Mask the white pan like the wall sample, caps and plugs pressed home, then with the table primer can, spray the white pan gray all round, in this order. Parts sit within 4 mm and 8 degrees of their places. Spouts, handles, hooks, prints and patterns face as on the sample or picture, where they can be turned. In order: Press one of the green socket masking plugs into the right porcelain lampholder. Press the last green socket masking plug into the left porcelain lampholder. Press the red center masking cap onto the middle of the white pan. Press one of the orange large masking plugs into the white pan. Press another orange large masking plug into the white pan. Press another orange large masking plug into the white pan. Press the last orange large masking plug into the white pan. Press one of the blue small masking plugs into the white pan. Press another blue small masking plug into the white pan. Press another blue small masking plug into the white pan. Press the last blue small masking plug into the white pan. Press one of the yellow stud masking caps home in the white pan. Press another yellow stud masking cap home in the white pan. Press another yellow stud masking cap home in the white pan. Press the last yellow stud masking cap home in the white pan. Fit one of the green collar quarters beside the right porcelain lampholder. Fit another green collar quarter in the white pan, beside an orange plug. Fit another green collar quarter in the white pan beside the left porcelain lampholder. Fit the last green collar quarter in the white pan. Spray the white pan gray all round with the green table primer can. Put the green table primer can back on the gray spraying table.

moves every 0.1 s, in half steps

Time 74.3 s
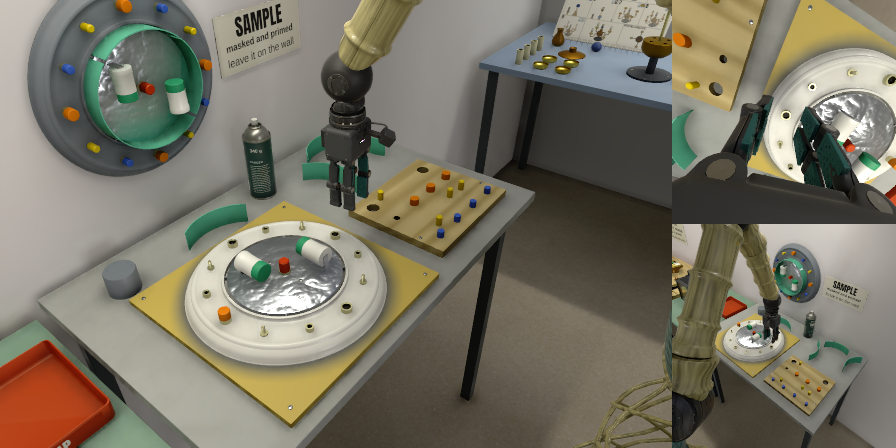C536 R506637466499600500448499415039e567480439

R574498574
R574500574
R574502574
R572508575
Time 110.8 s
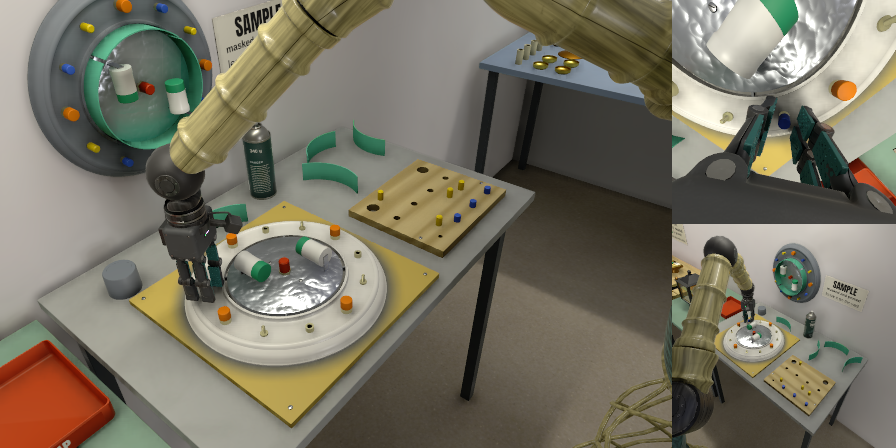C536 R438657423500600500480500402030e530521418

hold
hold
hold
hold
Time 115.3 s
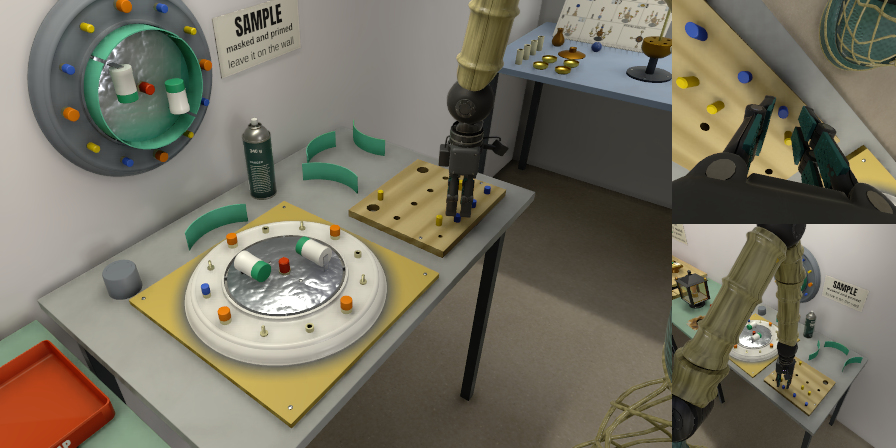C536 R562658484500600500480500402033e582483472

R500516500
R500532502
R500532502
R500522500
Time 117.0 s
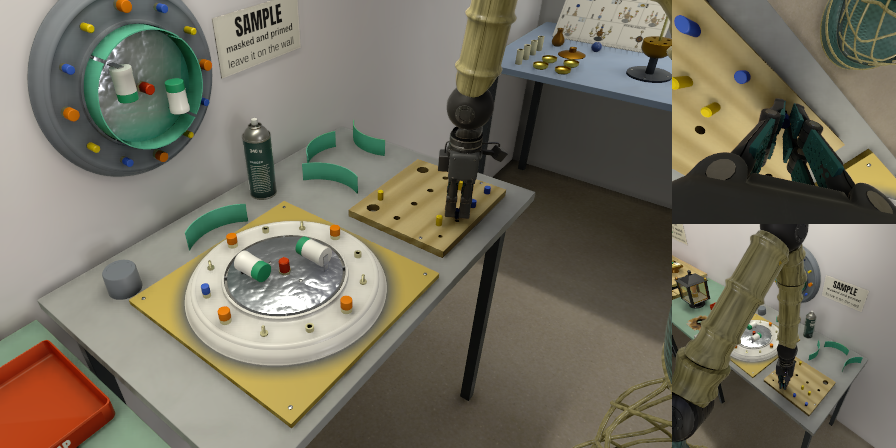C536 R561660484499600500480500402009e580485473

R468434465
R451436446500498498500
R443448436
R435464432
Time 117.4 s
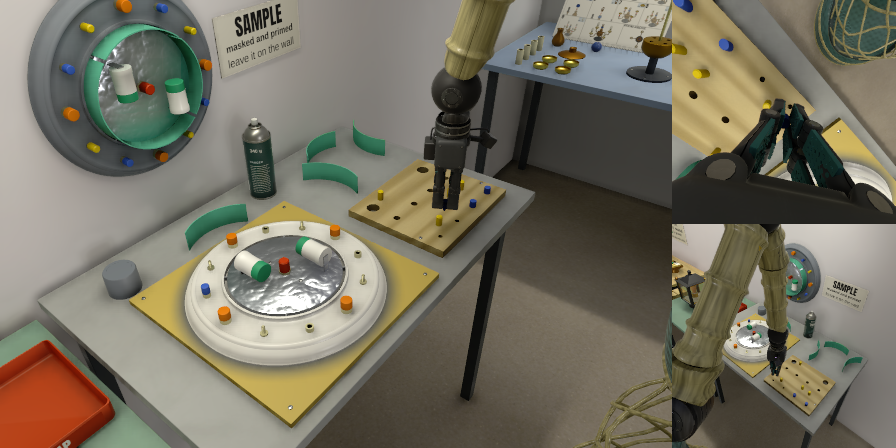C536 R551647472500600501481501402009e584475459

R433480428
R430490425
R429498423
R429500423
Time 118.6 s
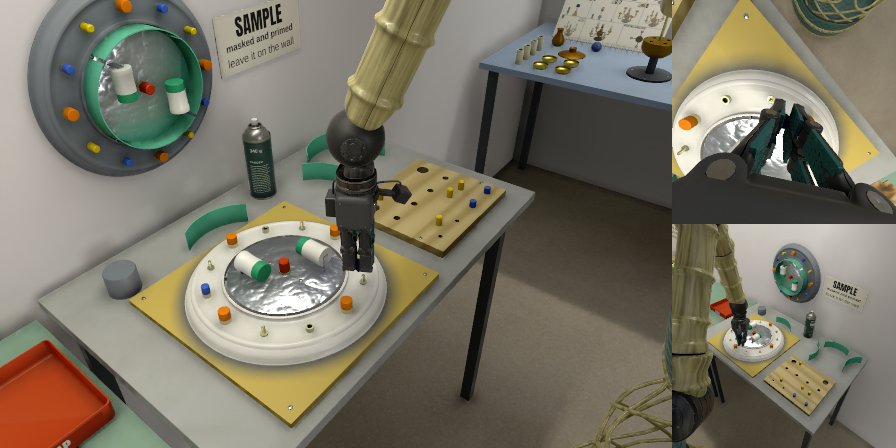C536 R504645422500600500481500402009e562481420

R430506425500500502500
R430512427
R433518428
R441524438
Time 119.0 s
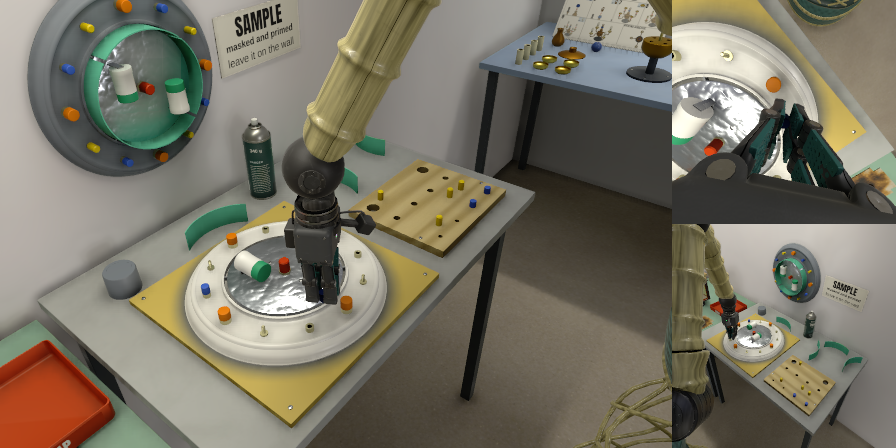C536 R490648406500600500481500402009e554488407

R455528451
R475518473
hold
hold
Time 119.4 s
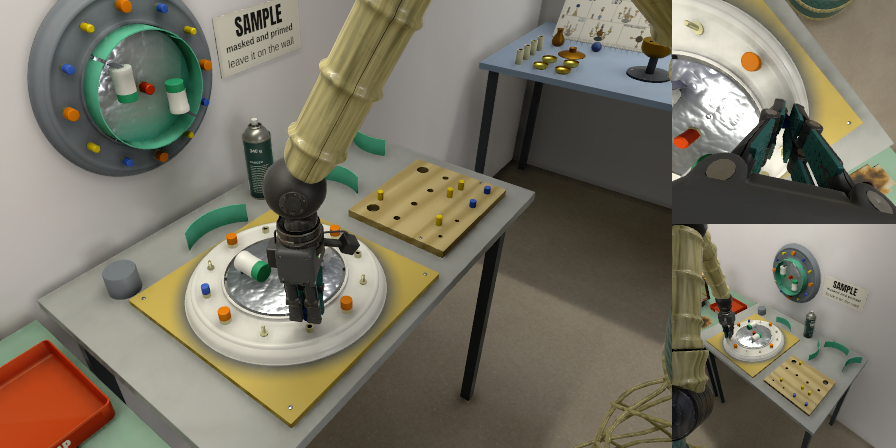C536 R485651401500600500480500402009e550492403

R502500501
hold
hold
R500508500
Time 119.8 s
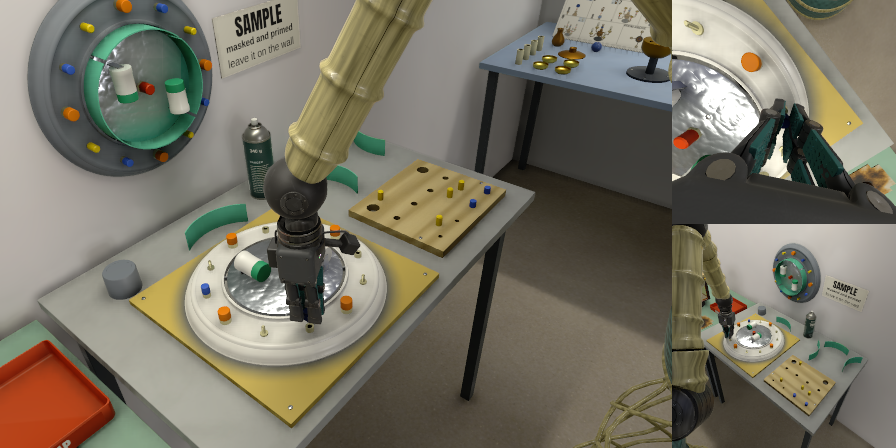C536 R485652401500600500481500402009e550492403

R500516500
R500520500
R500520500
R500518500
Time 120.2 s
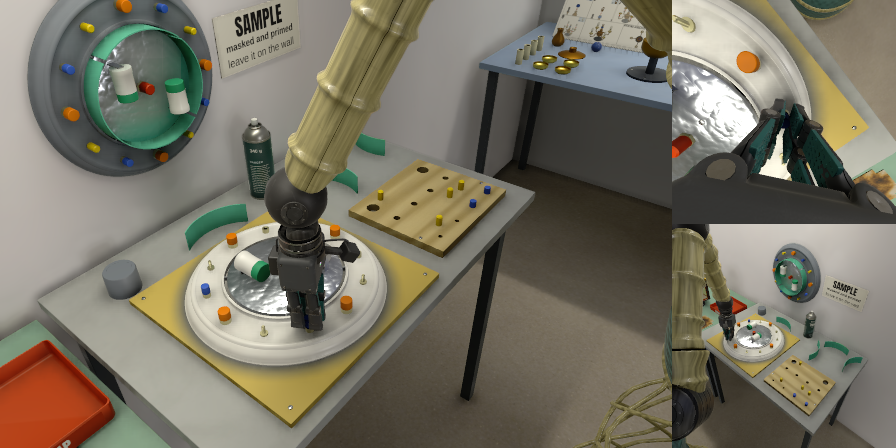C536 R485656401500600500481500402009e548495403

R500518500
R498520499
R498522499
hold
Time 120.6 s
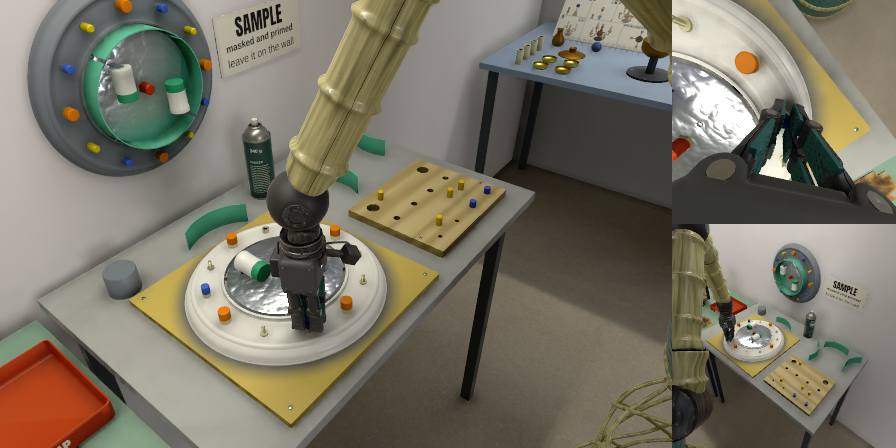C536 R485657401500600500480500402009e547496403

R498524499
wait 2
R498512499
R500504498500500500521
R500502498
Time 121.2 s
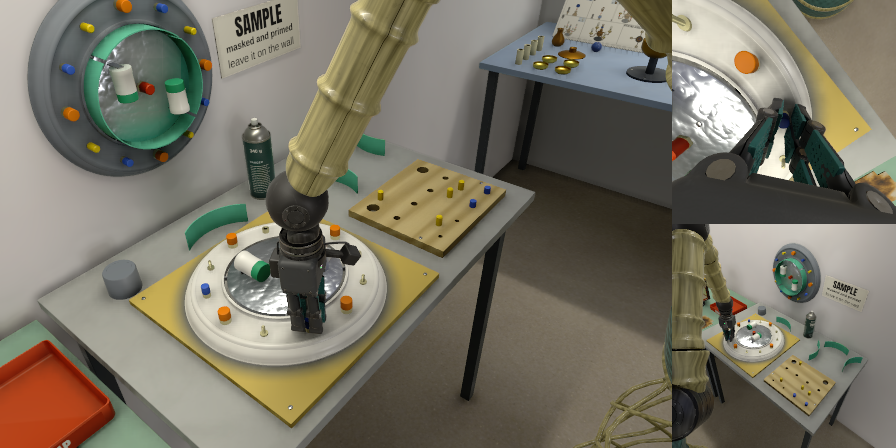C536 R485657401500600500481500402023e547496403

R500500500
hold
hold
hold
hold
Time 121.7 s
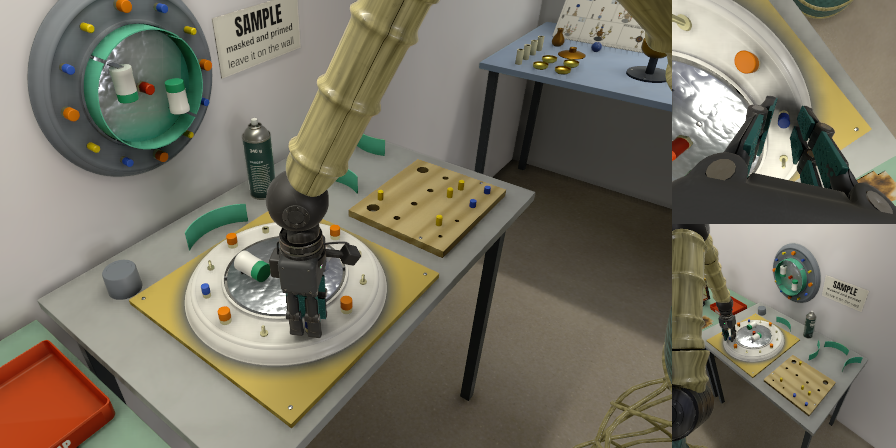C536 R485657401500600500481500402030e547496403

R500478500
R505458503500500500503
R525452525500502500500
R548460550500506500500
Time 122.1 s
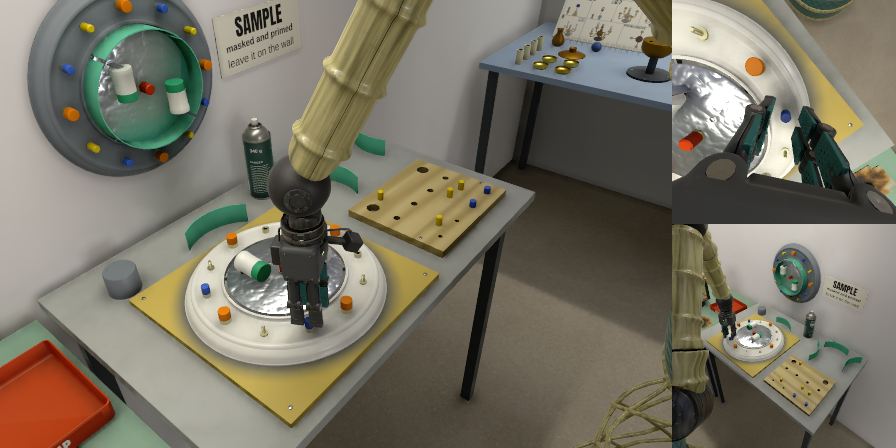C536 R486651402500600500480500402033e552491404

R563470569500508498500
R569480578500508498500
R573490579500508500500
R573496579500508500500
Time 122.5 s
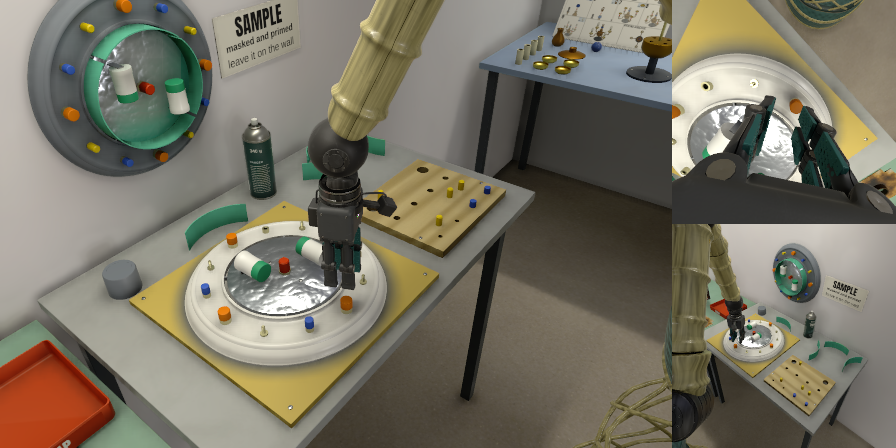C536 R502645420499600500474500403033e560482415

R573498577500508498500
R573498579501508498500
R573500579502508500500
R573500579502510500500
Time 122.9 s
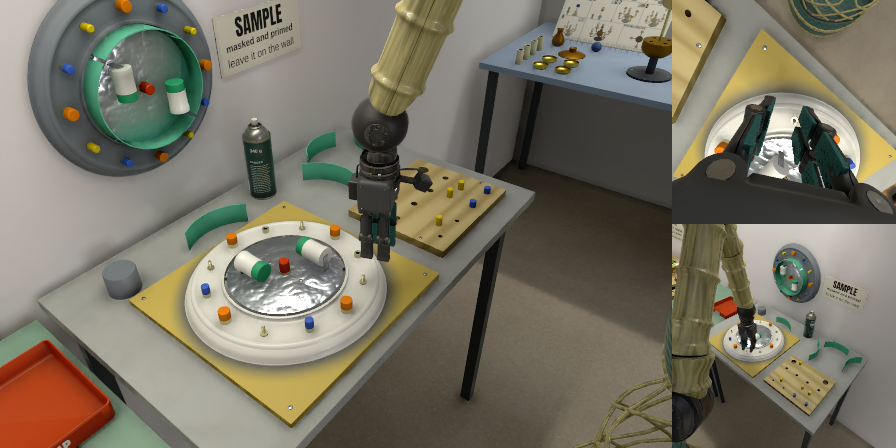C536 R518645437500600500468499405033e567478428

R573500579502510500500
R571500579500508498500
R571500579500508498500
R573500579502508500500
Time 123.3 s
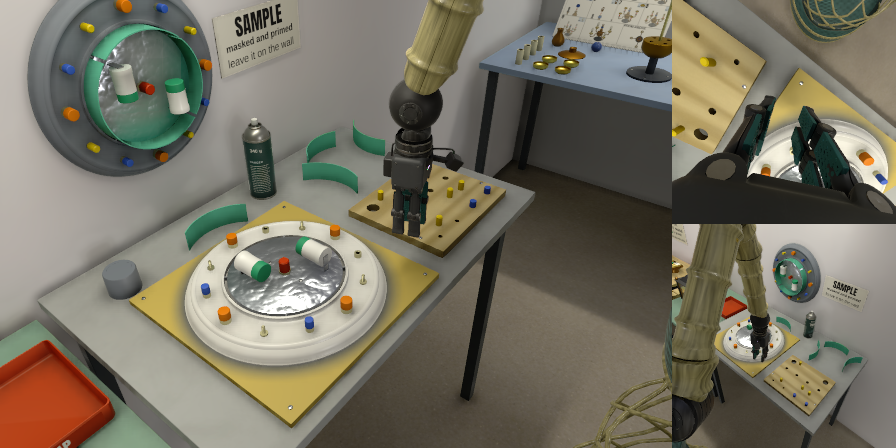C536 R533645454500600499462499408033e574475442

R573498577502508500500
R573498577502508500500
R571500579502508500500
R571502579501508498500
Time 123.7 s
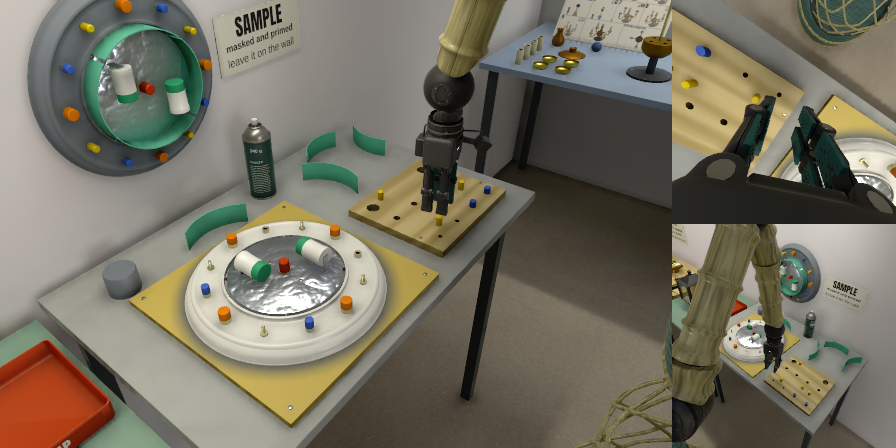C536 R549645471499600499456499410033e584474455

R571504579501508498500
R569512578502510500500
R566526576502510500500
R563540571502508500500
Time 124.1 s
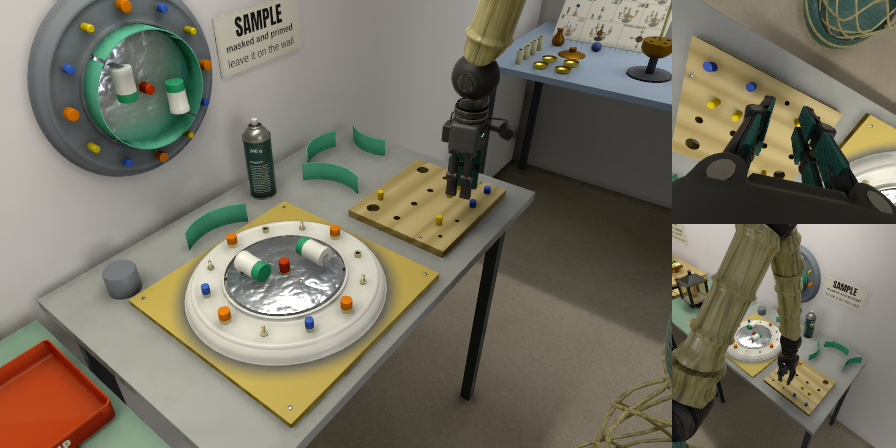C536 R565648488499600499450499413033e593475469

R551550557501506498500
R535552543
R518532522
R506510507
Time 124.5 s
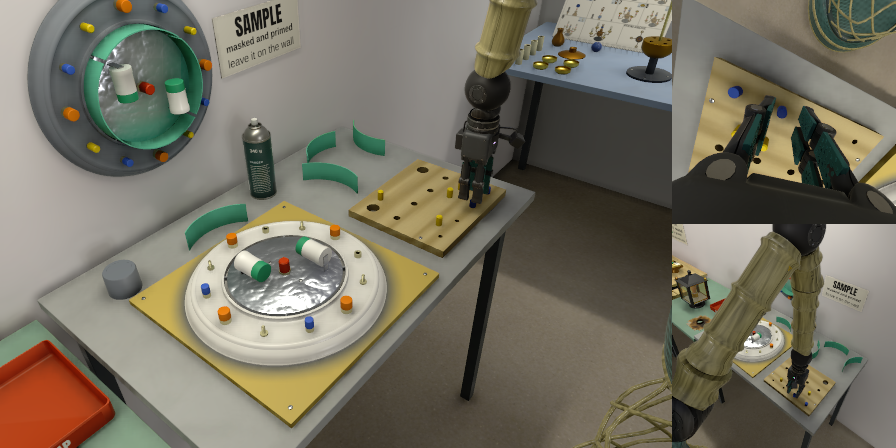C536 R573658498500600499448499415033e592483481

hold
hold
hold
hold
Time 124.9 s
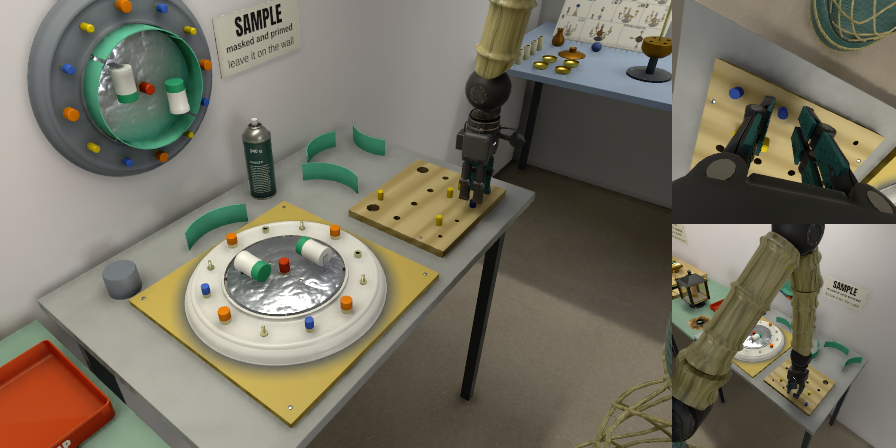C536 R573658498500600500448500415033e592483481

R500516502
R500530502
R500530502
R500520500
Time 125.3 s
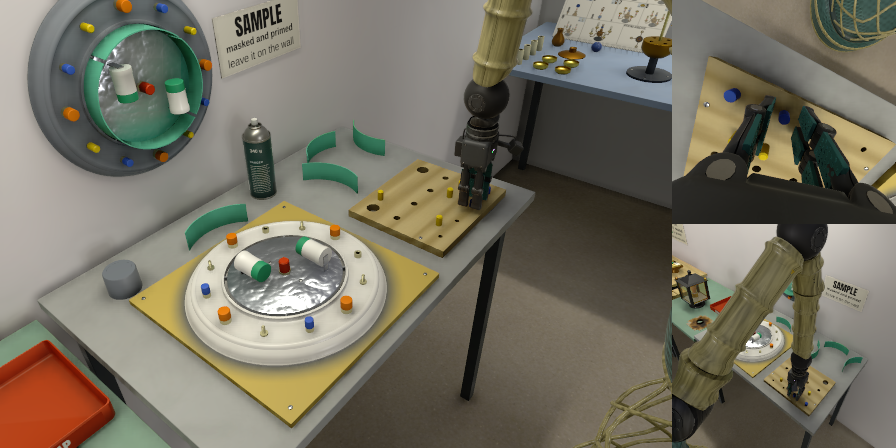C536 R573663498500600500448500415033e588487484

R501508498
hold
hold
R500500500500500502466
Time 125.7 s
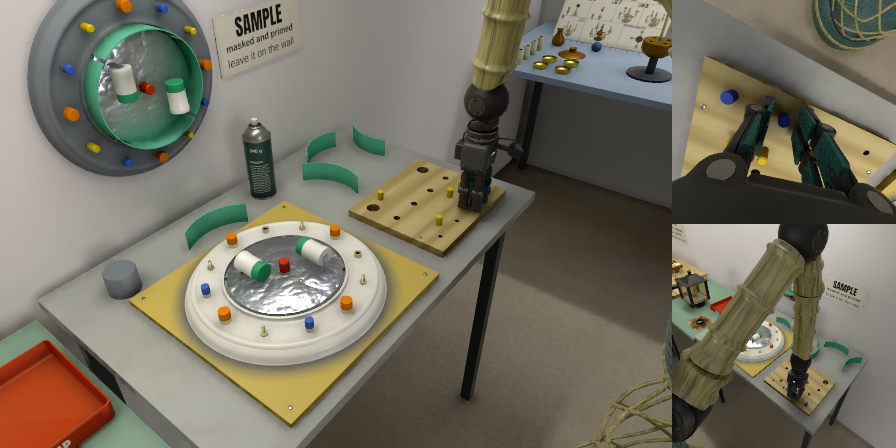C536 R573664498500600500448500415033e587488485

hold
hold
hold
hold
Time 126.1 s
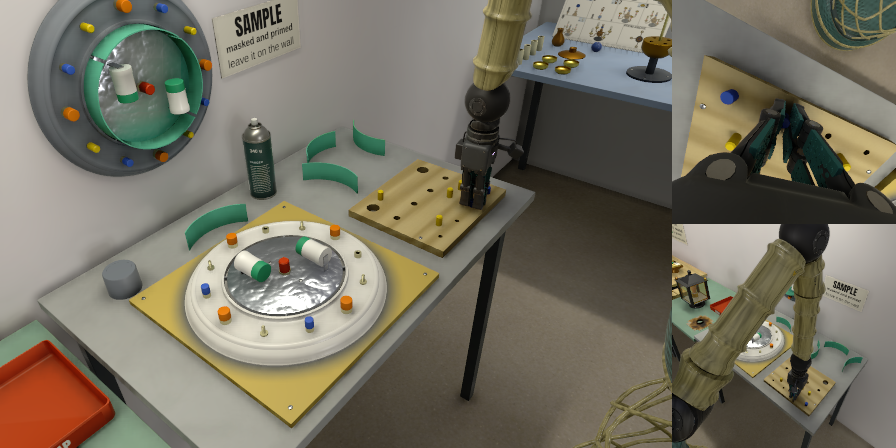C536 R573664498500600500448500415009e588488485

hold
hold
hold
R500484500
R496466499
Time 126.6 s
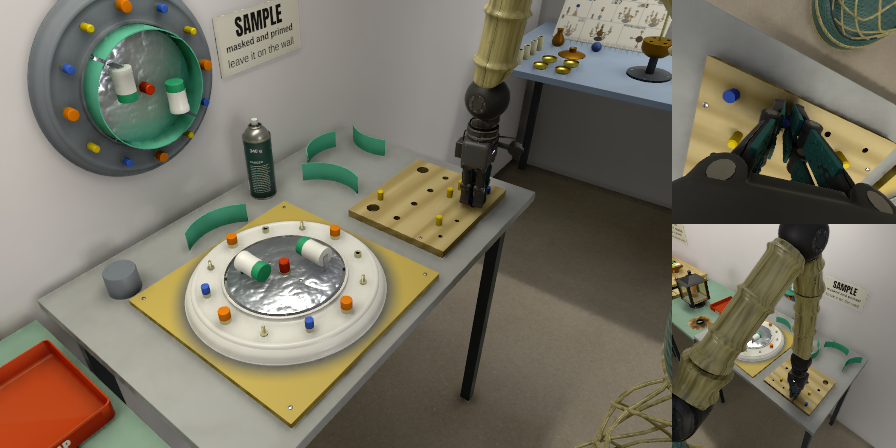C536 R573662498500600500448500415009e589487484

R475446492
R451434485
R429438481
R414450478
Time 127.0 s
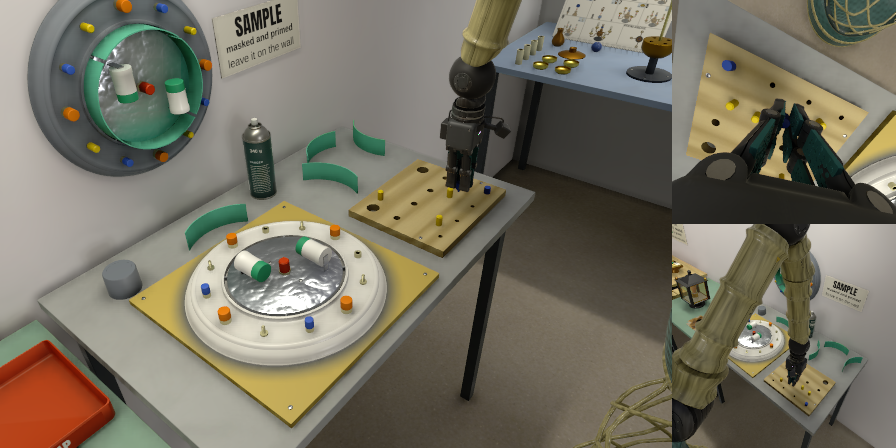C536 R562649495500600500448500415009e592478473

R404468479
R400482478500500500500
R397492476
R395496475
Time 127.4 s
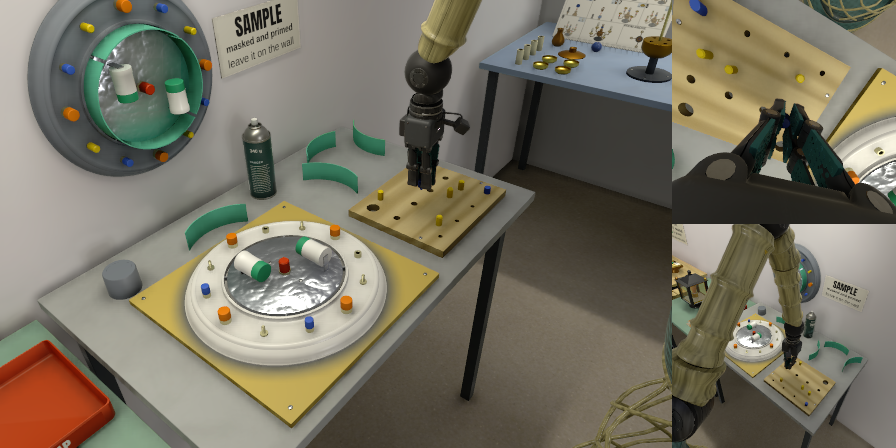C536 R539645490501600500448501415009e582478463

R395500475
R397502474
R395500475
R395500475
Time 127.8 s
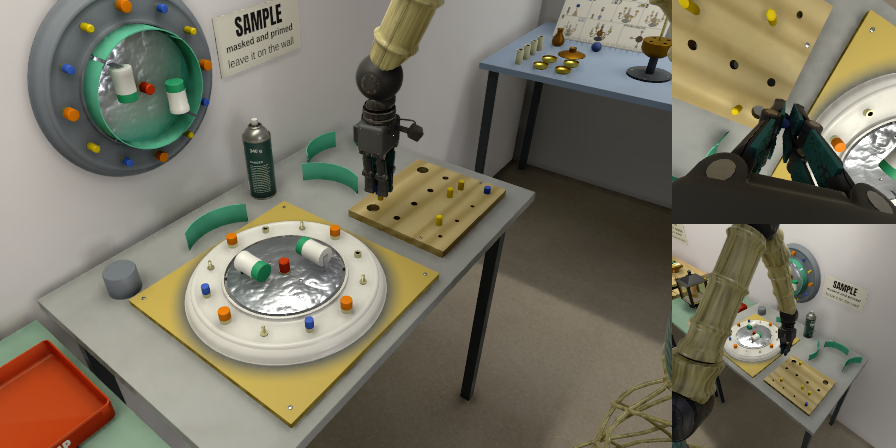C536 R517646484501600500448500415009e571483456

R397500474
R397500476
R397500476
R397500474
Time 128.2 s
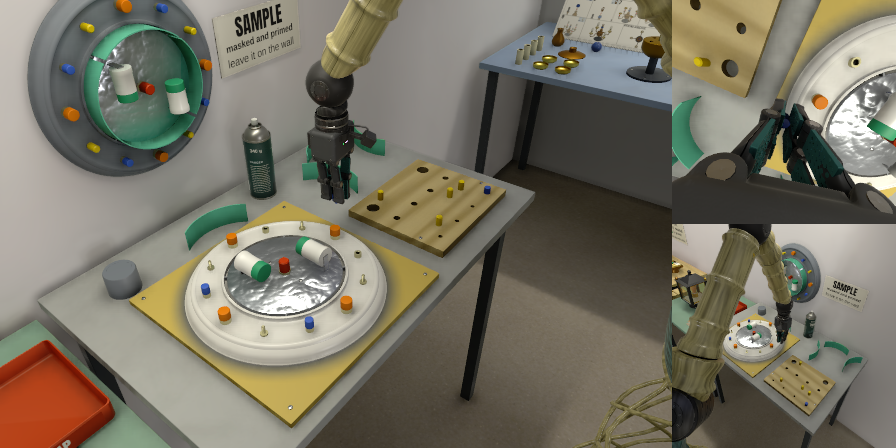C536 R494646479500600500448500415009e559490450

R397502474
R395504475
R397510476
R399518476
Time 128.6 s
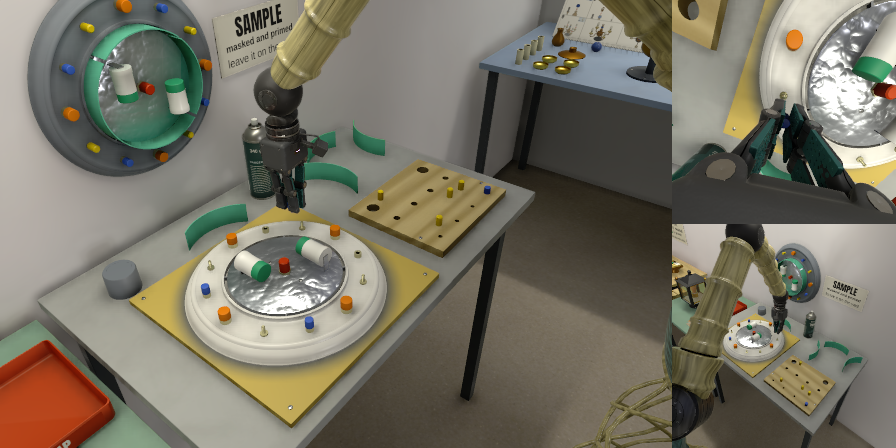C536 R471647473501600500448500415009e548499444

R415526480
R434528484
R465518492
R489506499
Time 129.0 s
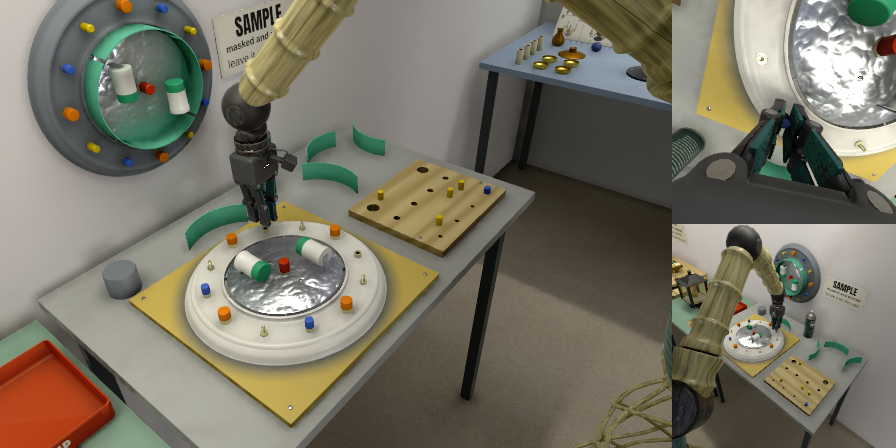C536 R459652470500600500448500415009e540509442

hold
hold
hold
hold
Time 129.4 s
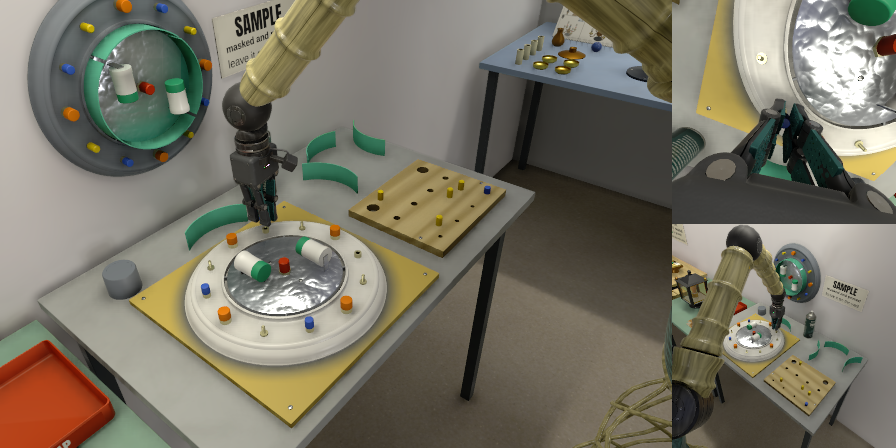C536 R459652470500600500448500415009e540509442

R502506501
R503512503
R501516504
R500518502
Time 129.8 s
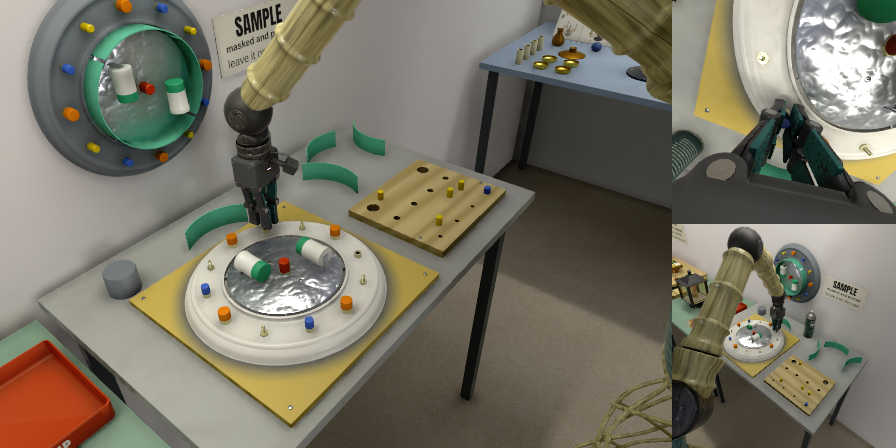C536 R460655471500600500448500414009e539511443

R500518500
R500518498
R500518500
R500524500
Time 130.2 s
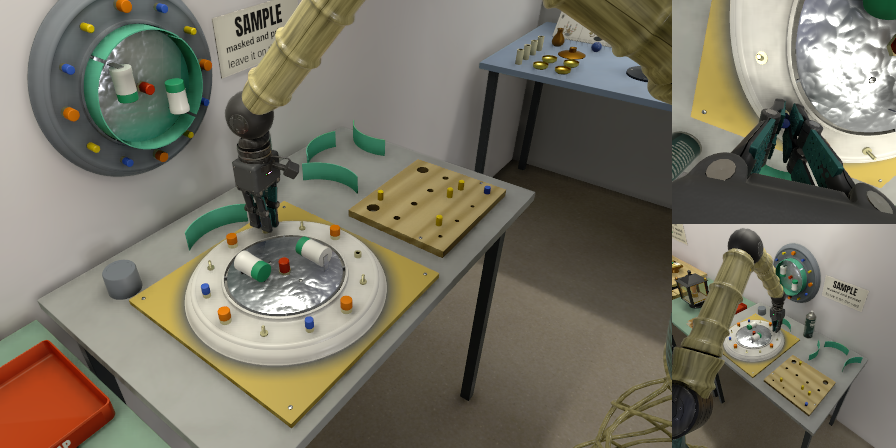C536 R460656471499600500448500415009e538512443

R500526500
hold
hold
R500514500
R500504500500500498521
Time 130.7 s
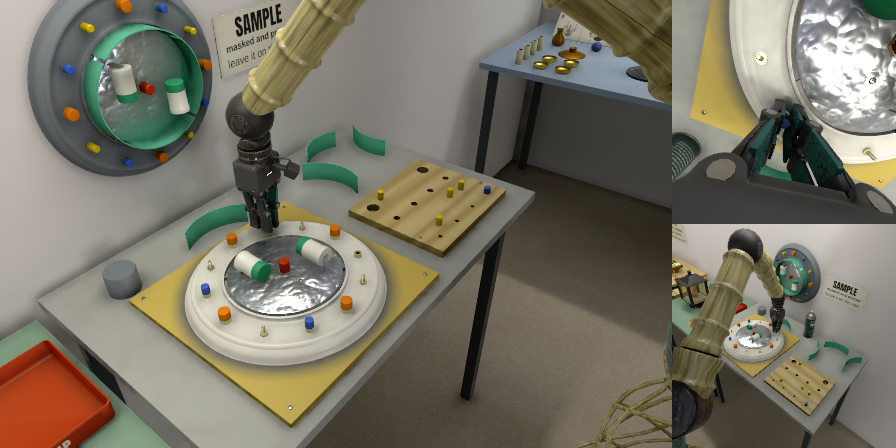C536 R460656471499600500448500415009e538512443

R500502500
hold
hold
hold
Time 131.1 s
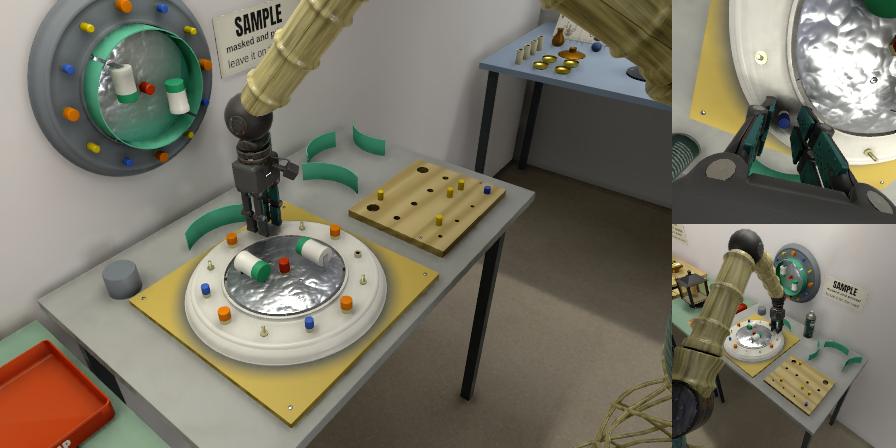C536 R460657471500600500448500415030e538512443

hold
hold
R500478498
R506458500500500500503
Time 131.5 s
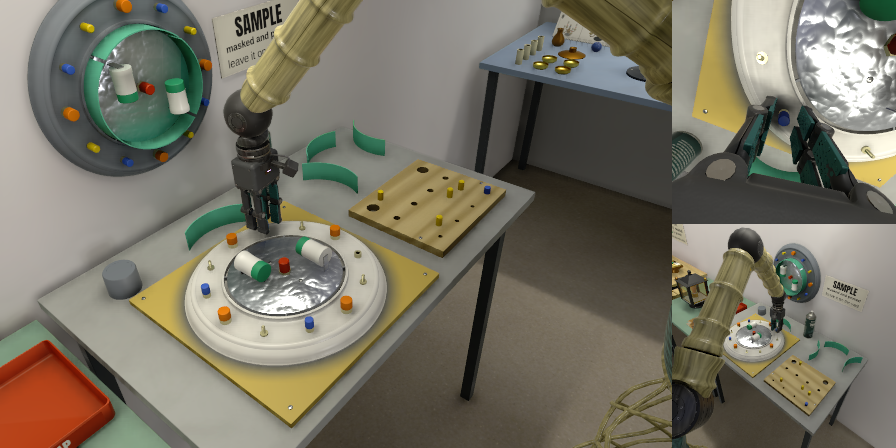C536 R459654471500600500448500415030e539511443

R535450510
R567458520
R590470529
R598480531
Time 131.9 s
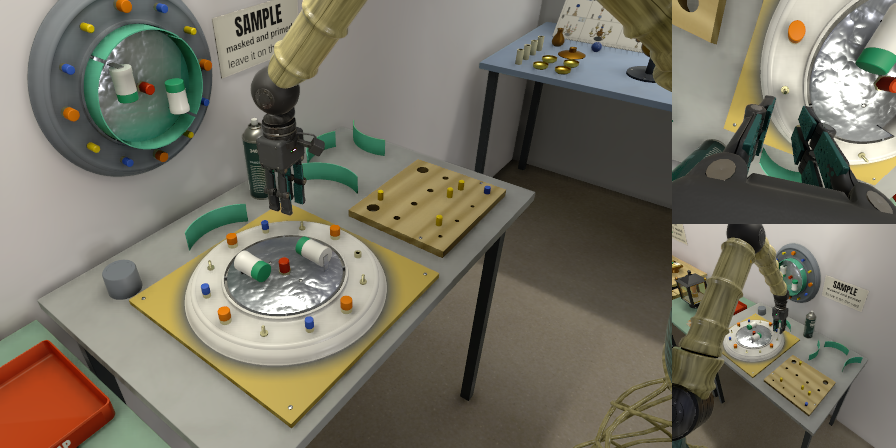C536 R475646476500600500448500415033e548500445

R603488532
R605494532
R605498532
R605498533
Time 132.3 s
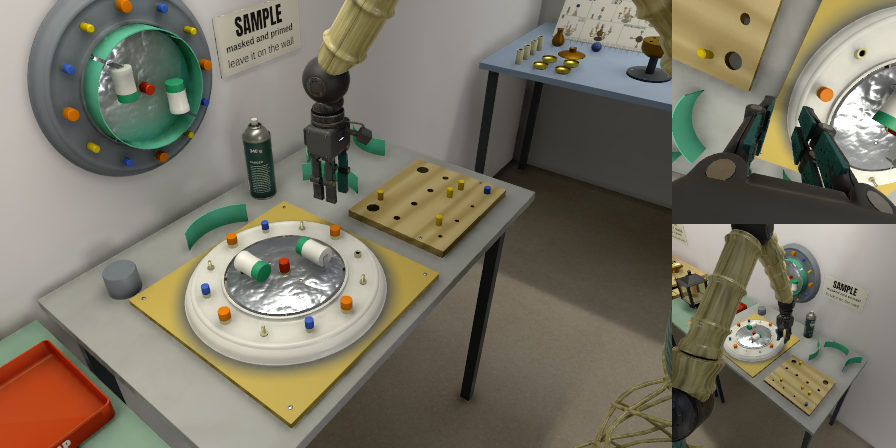C536 R497645483499600500448500415033e559490452

R603498534
R603500532
R603500532
R603498532
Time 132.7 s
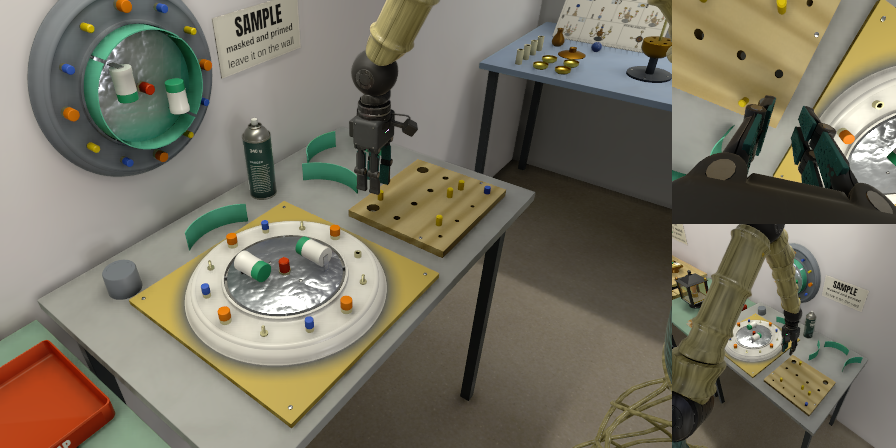C536 R520645490500600500448500415033e571484459

R605498532
R603500532
R603500534
R601498532
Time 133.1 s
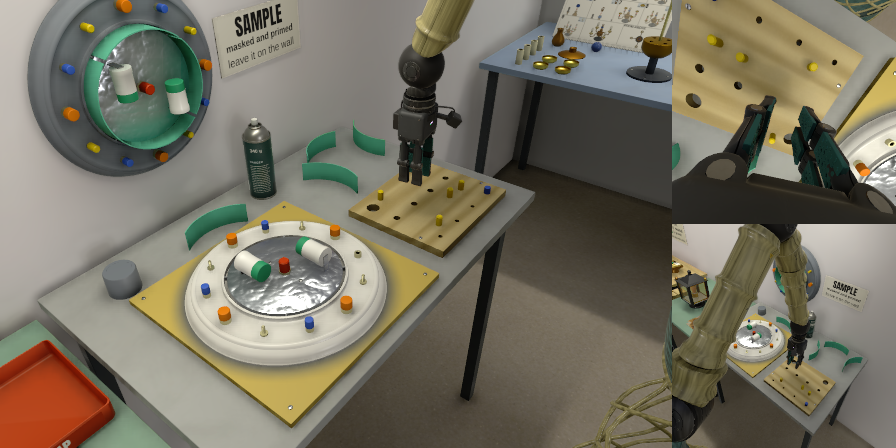C536 R542645498500600500448500415033e584479467

R603498532
R603500532
R601506532
R599514533
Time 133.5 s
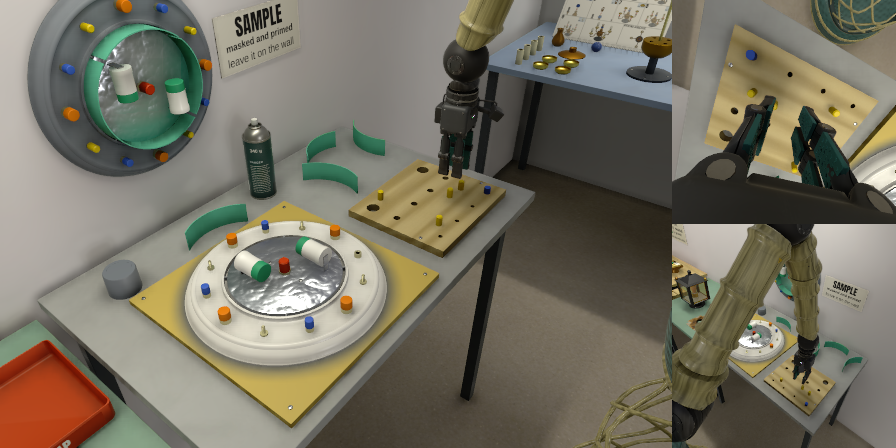C536 R565646505500600500448500415033e597476475

R597528532
R592540531
R572550523500500500500
R551552516
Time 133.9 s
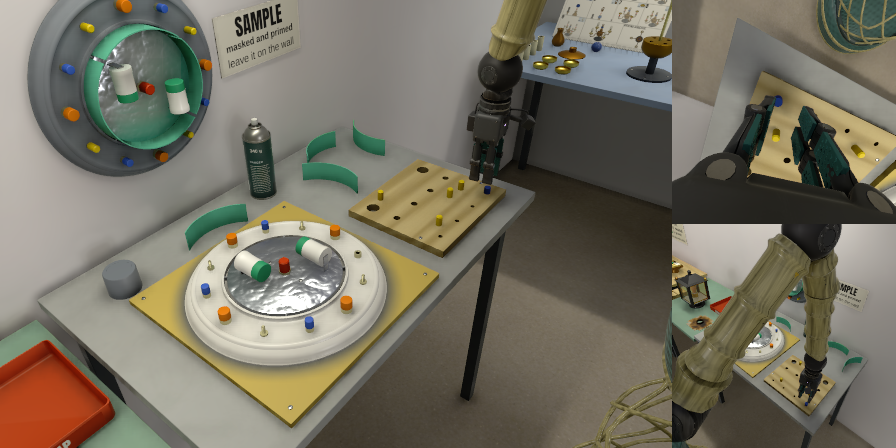C536 R583655511499600499448499415033e605481486

R527534510
hold
hold
hold
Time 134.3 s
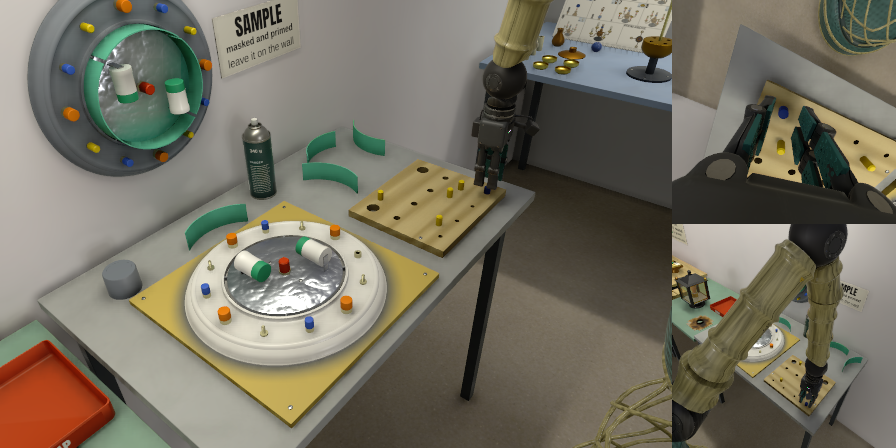C536 R585658512500600500448500415033e604484490

hold
R500500500
R500508498
R502524500
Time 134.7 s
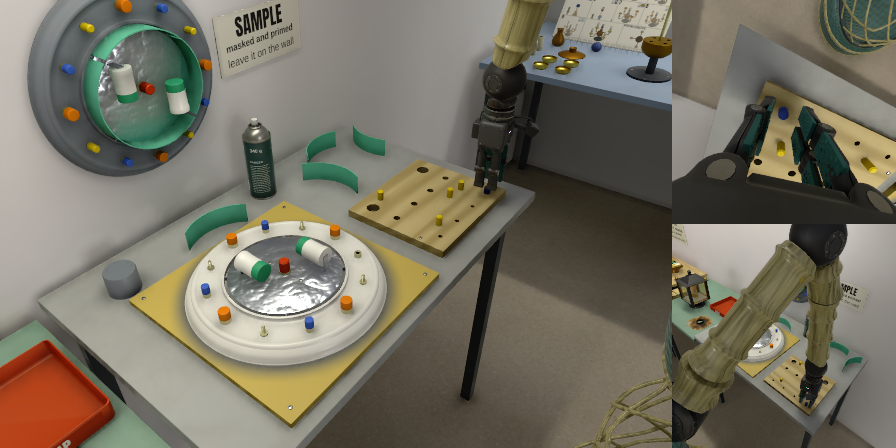C536 R585659512500600500448500415033e603484490

R502532500
R500528502
R500516500
hold
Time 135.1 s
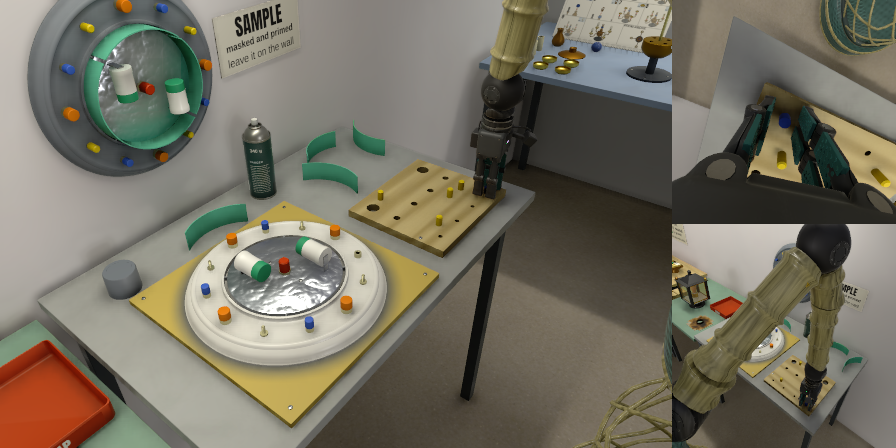C536 R585665512500600500448500415033e600489494

hold
R500498500500500500467
R500500500
hold
